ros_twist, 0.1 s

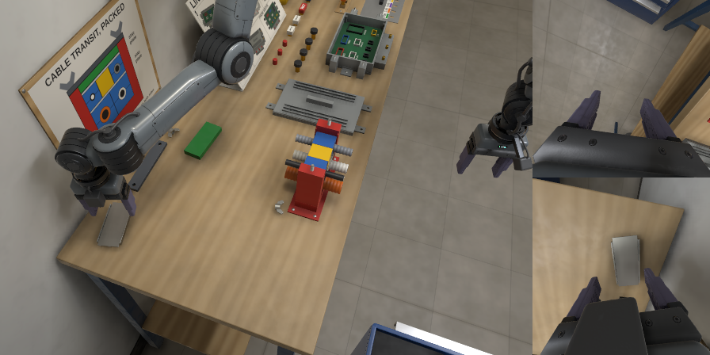R 164 -702 73, 1 0 -100, -47 -88 -1, 78. L 490 81 120, 0 0 -100, -58 -81 0, 70. Base. Camera 767 -626 894, -51 27 -81, 47 88 0

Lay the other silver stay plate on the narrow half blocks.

right_twist: {linear: {x: -0.006, y: -0.032, z: -0.010}, angular: {x: -0.01, y: 0.00, z: -0.18}}
right_gripper: {position: 0.078}
left_twist: {linear: {x: 0.000, y: 0.000, z: 0.000}, angular: {x: 0.00, y: 0.00, z: 0.00}}
left_gripper: {position: 0.070}
cmd_vel: {linear: {x: 0.000, y: 0.000}, angular: {z: 0.00}}
